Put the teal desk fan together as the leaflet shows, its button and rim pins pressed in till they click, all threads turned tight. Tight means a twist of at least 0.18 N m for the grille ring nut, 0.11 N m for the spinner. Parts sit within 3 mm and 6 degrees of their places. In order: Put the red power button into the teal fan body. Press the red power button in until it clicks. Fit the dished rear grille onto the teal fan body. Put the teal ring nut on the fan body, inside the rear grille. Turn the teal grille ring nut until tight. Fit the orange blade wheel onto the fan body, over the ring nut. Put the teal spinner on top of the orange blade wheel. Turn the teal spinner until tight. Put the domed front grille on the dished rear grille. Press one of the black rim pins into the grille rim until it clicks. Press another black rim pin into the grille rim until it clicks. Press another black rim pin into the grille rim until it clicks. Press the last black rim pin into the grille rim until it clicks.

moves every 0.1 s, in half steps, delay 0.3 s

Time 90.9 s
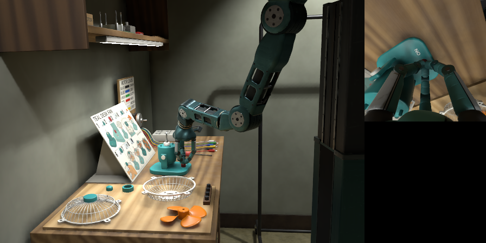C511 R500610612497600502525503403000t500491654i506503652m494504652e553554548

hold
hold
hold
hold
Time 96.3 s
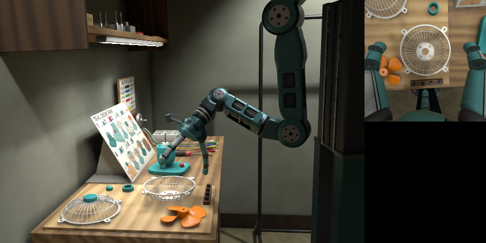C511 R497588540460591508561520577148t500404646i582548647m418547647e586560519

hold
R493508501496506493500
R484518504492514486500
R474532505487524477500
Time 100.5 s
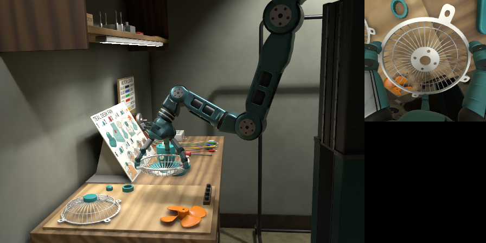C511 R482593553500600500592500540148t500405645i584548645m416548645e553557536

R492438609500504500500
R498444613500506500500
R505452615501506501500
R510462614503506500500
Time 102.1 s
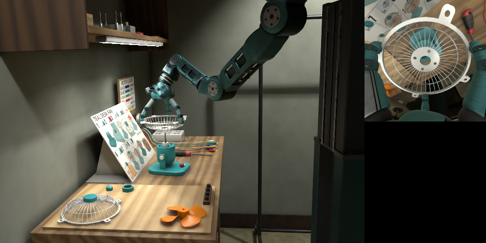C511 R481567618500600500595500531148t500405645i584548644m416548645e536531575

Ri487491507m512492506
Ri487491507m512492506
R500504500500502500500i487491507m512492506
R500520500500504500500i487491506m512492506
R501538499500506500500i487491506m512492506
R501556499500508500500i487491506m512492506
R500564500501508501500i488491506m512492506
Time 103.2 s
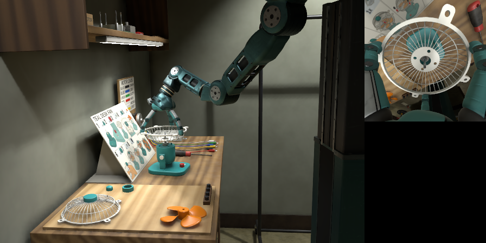C511 R481581618500600500597500525148t500405645i584548644m416548645e538535572

R500510500i488491506m512492506
Rt500510504i488491506m512492506
Ri488491506m512492506
Ri488491506m512492506
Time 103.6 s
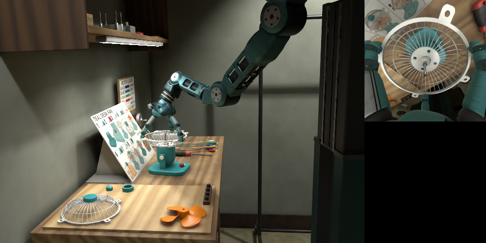C511 R481585618500600500597500525148t500405645i584548645m416548645e539536571

Rt500508503i491493505m509494505
Rt500503501i497498502m503498502
Rt500499500i501500500m499500500
Rt500499499i501501499m499501499
Rt500498498i501501498m499501498
Rt500498498i502501498m498501498
Rt500494495i505503496m495503496
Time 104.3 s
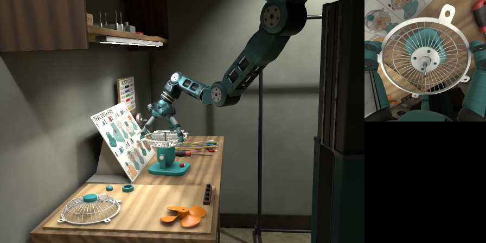C511 R481586618500600500597500525148t500404645i585549644m415549644e539536571

Rt500490493i509505495m491505495
Rt500491493
hold
hold
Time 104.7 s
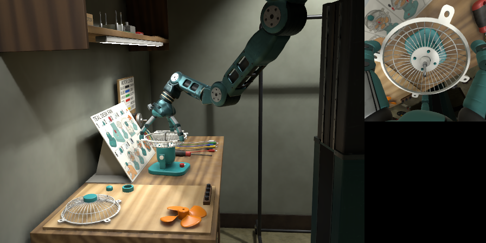C511 R481586618500600500597500525148t500399641i588551641m411551641e539536571

hold
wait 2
R500496500
R500482500
R500466500
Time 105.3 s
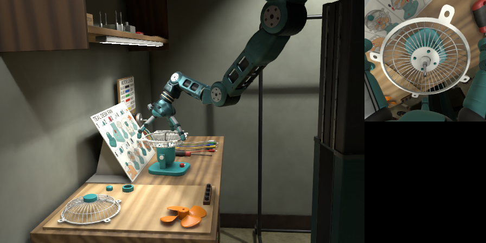C511 R481586618500600500597500525148t500392635i595555638m405555638e539536571

R500448500
R501438499
R500446500
R500464500
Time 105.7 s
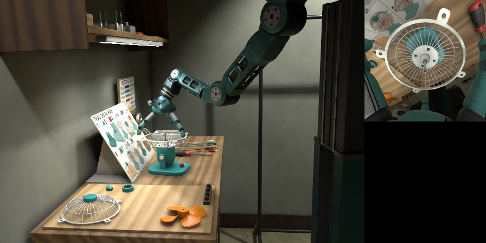C511 R481580618500600500597500525148t500392635i595555638m405555638e539535571

R500482500
R500496500
hold
hold
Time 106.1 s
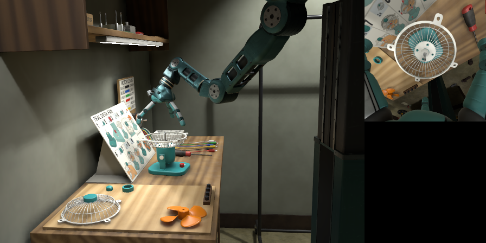C511 R481570618500600500597500525148t500392635i595555638m405555638e538533573

hold
Rt500503503i497498502m503498502
Rt500510510i490494508m510494508
Rt500518514i483490512m517490512
Rt500520513i482490512m518489512
Rt500514508i487492508
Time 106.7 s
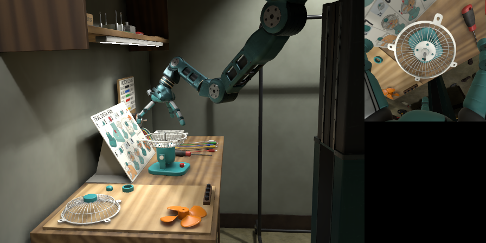C511 R481570618500600500597500525148t500393636i594554638m406555638e537533573

Rm507496504
hold
hold
R489504483504496504500t500503500i497498500m503498500
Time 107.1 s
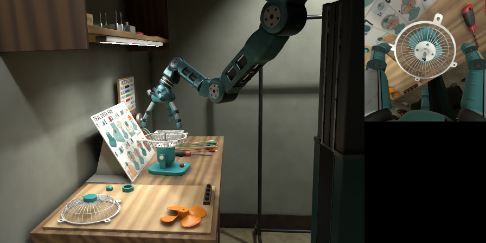C511 R481570618500600500597500525148t500413651i576544651m424544651e537533573

R477508461511492512500t500508500i492495500m508495500
R466516431518486522500t500511500i489494500m511494500
R454520406522480529500t500510500i490494500m510494500
R452524389524476535500t500508500i490494500m510494500
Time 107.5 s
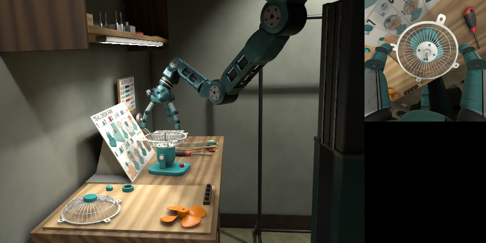C511 R479571615497600503596502527148t500418653i571541652m429541652e538534572

R455528381524476538500t500506500i490494500m510494500
R461534378521474538500t500505500i489494500m510494500
R468538380517474536500t500506500i490494500m510494500
R475548382512474530500t500507500i489494500m510494500
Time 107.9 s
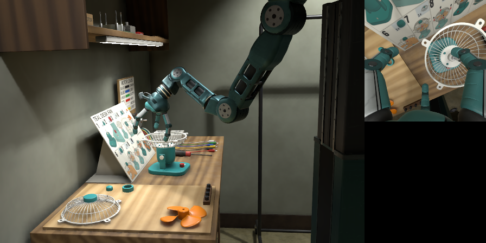C511 R468575595473595517589517543119t500431653i558533652m442533653e544548555

R480554390505476520500t500508500i489494500m510494500
R485560410500480506500t500509500i490494500m510494500
R491558432496484493500t500509500i490494500m510494500
R496546457495490488500t500509500i490494500m510494500
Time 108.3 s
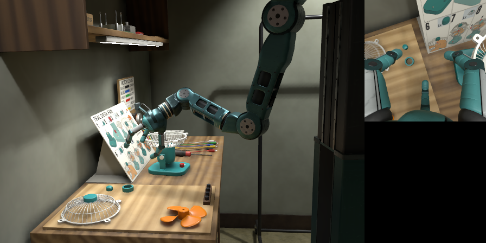C511 R461584569448583520573530561094t500439653i545526652m454526653e557558536

R498528480496496490500t500509500i496497500m504497500
R499516490497498494500t500512500i496497500m505497500
R499508496497498497500t500512500
Rt500501499
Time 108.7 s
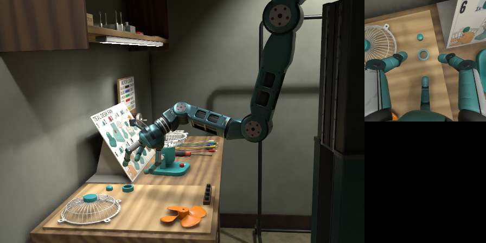C511 R459595555450585514568529568069t500450653i533519653m466520653e560559532

R500500500t500504499i492496498m508495498
Rt500505500i499500500m501500500
Rt500506500i496498499m504498499
R500500500500500497500t500501500i503502501m497502501
